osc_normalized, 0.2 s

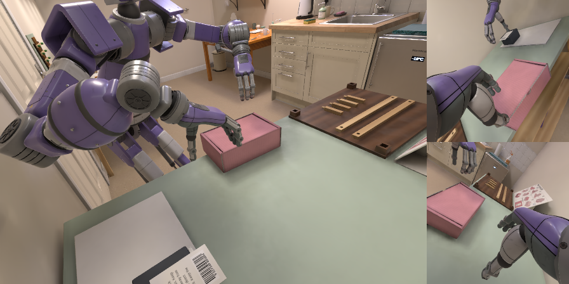R 480 -270 964, 4 6 -100, 64 76 7, 93, tips 15 -7 124, 21 101 125, 4 101 125, -13 101 122. L 433 81 947, 4 -8 -100, -46 88 -9, 52, tips 15 -13 124, 22 -80 126, 4 -80 125, -12 -81 121. Base. Camera 696 -632 1261, -42 71 -56, 90 42 -14

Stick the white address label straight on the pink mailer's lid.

[0.061, -0.267, 0.008, -0.070, 0.054, 0.044, -0.94, 0.000, 0.000, 0.000, 0.000, 0.000, 0.000, 0.000, 0.000, 0.000, 0.000, 0.000, 0.000, 0.000, 0.000, 0.000, 0.000, 0.000, 0.000, -0.08, 0.000, 0.000, 0.000, 0.000, 0.000, 0.000, 0.000, 0.000, 0.000, 0.000, 0.000, 0.000, 0.000, 0.000, 0.000]
